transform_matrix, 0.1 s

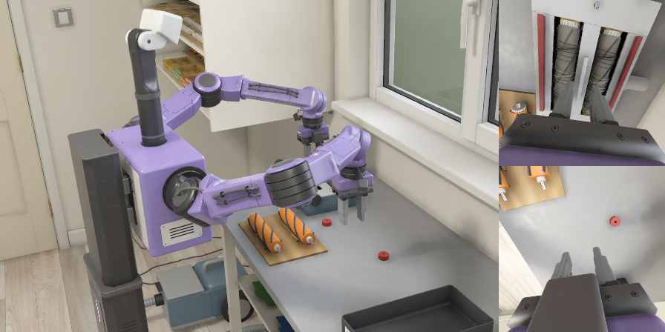R 469 -301 157, 0 0 -100, 99 -13 0, 40. L 627 154 121, 0 0 -100, 99 -13 0, 30. Base. Camera -382 -1545 964, 38 84 -40, 90 -44 -6
right matrix: 0.135 0.991 -0.005 0.469 0.991 -0.135 -0.002 -0.301 -0.002 -0.004 -1.000 0.157; gripper: 0.040
left matrix: 0.132 0.991 0.004 0.627 0.991 -0.132 0.000 0.154 0.000 0.004 -1.000 0.121; gripper: 0.030
base: 0.000 0.000 0.000

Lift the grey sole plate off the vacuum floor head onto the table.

left matrix: 0.131 0.991 0.004 0.626 0.991 -0.131 0.000 0.155 0.000 0.004 -1.000 0.092
